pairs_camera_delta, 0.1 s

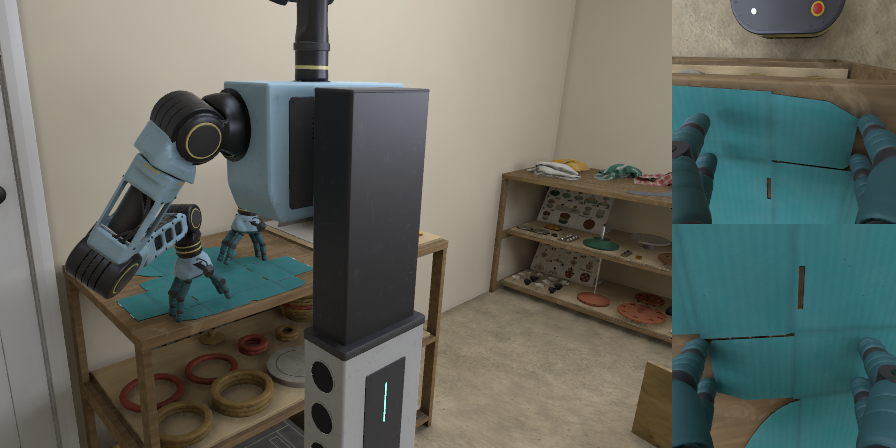R -282 100 1550, -13 97 19, -73 3 -68, 112, tips 18 -67 131, 19 66 131, -19 66 131, -19 -67 131. L -328 190 1240, 9 92 39, -73 32 -60, 112, tips 19 66 131, 19 -66 131, -19 -66 131, -19 65 131. Base. Camera 565, 2 -96 -28

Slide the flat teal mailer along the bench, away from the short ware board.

R: position x=-18 y=+10 z=-34 rotation rx=-0.7 ry=-0.6 rz=+0.2 thumb thumb_x=+0 thumb_y=+2 thumb_z=+0 index index_x=+0 index_y=+0 index_z=+0 middle middle_x=+0 middle_y=+0 middle_z=+0 ring ring_x=+0 ring_y=+2 ring_z=+1 | L: position x=-17 y=+11 z=-33 rotation rx=-0.2 ry=+0.0 rz=-0.2 ring ring_x=+0 ring_y=+1 ring_z=+0 | base forward=+0 left=+0 turn_left=+0.0
